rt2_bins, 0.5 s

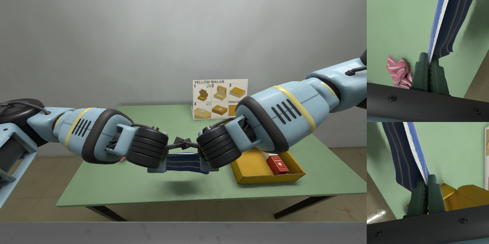R 370 -70 1052, 50 0 -86, 86 0 50, 4. L 367 74 1047, 50 0 -87, -87 0 -50, 3. Base. Head 0 42. Camera 110 1 1440, 74 0 -67, 0 -100 0

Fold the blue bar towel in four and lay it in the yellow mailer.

0 128 128 128 128 128 128 242 128 128 128 128 128 128 255 123 96 129 128 128
